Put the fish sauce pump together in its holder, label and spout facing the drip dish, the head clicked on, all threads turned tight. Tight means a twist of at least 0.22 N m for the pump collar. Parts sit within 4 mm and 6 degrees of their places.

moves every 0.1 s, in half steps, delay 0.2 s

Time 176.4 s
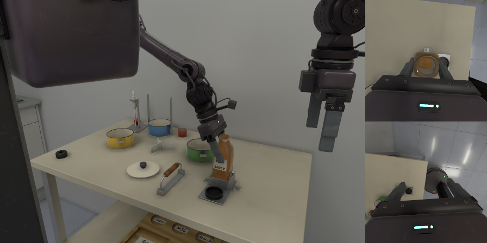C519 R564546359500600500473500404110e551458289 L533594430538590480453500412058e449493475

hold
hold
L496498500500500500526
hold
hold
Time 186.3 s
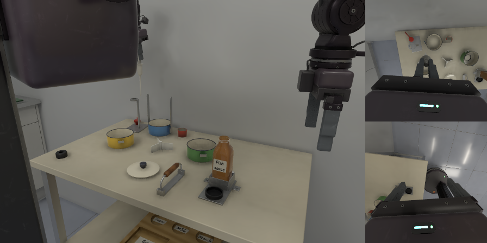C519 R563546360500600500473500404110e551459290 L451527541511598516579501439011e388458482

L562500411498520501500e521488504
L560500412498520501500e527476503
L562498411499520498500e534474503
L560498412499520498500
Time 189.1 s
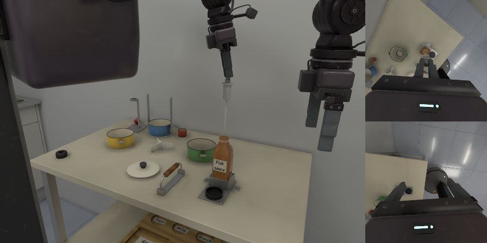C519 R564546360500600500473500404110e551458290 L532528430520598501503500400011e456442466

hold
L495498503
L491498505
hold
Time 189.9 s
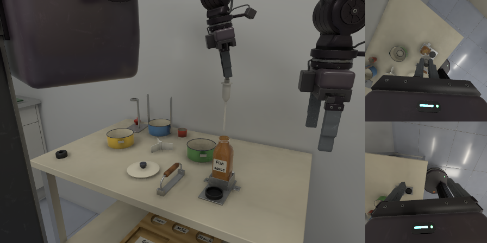C519 R564546360500600500473500404110e551458290 L532528430520598501503500400011e455442467

L498540501
L498560501
L498574501501500497500
L496580500e517538502
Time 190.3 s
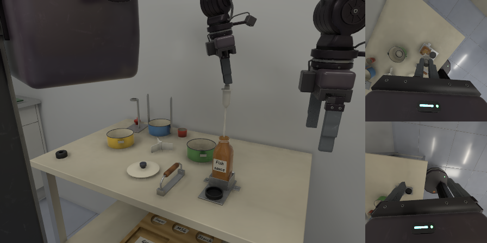C519 R564546359500600500473500404110e551458290 L532535430520598501503500400011e457445467

L496578500
L496578500
L496576500
L497570499
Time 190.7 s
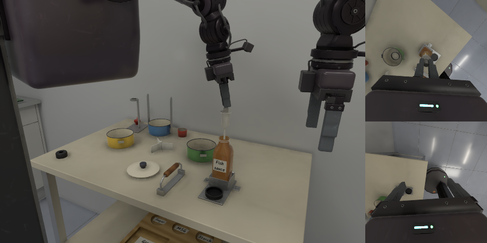C519 R564546359500600500473500404110e551459290 L532553431521598501503500400011e460454468

L497560499e515534494
L496542500e512522493
L496524500
L496516500
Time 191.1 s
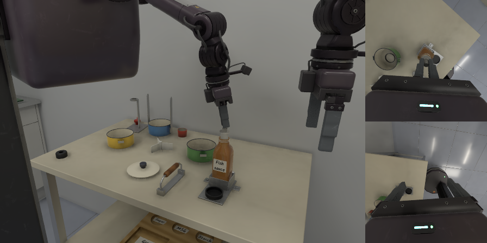C519 R564546360500600500473500404110e551458290 L532568430521598501503500400011e464463467

L497514499500500500529
hold
hold
L496500500
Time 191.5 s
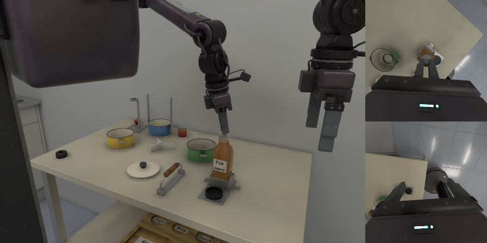C519 R564546359500600500473500404110e551458290 L532571430521598501503500400011e465466467

hold
hold
hold
hold
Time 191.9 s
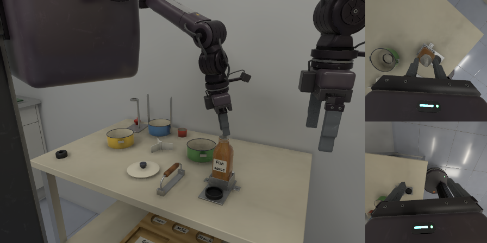C519 R564546359500600500473500404110e551458290 L532572430521598501503500400040e465466467

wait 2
L493474500
L484450500500500500526
L471444505
L453456511498498501500e466468522
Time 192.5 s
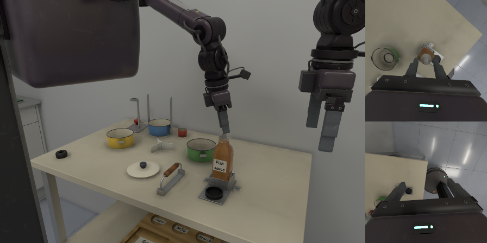C519 R564546359500600500473500404110e551458290 L532568430521598501503500400040e464465467

L430484520497494502500e455482531
L409512530498492504500e442502540
L399526533498490504500e435512543
L397528534499490505500e433510539
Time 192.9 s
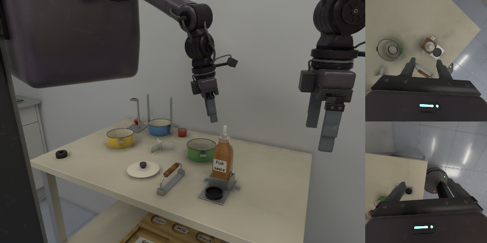C519 R564546359500600500473500404110e551458290 L520562434520598500506499400063e456458473

L396528532499490505500e430510534
L396528532498490504500e423510531
L396528532499490503500e411526531
L396526532500492504500e398540527
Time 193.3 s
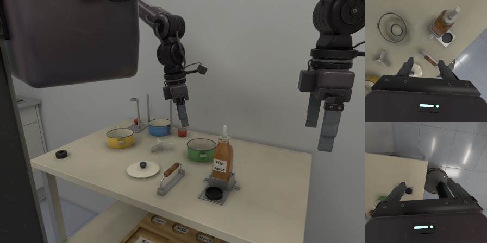C519 R564546360500600500473500404110e551458290 L497568441517599500514498401066e440461482

L395528533499492505500e384550519
L396528535498490504500e373548509
L394528536498490504500e371536494
Re502496508 L395530533499490505500e372532479
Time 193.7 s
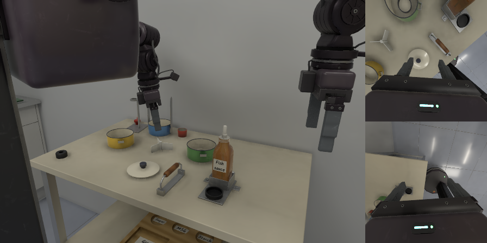C519 R564546360500600500473500404110e551459289 L475574449514599500521497402066e416469488

L398526531500490504500e376528466
L397528534500490504500e383514454
L397530534500490504500
L397526534500490504500
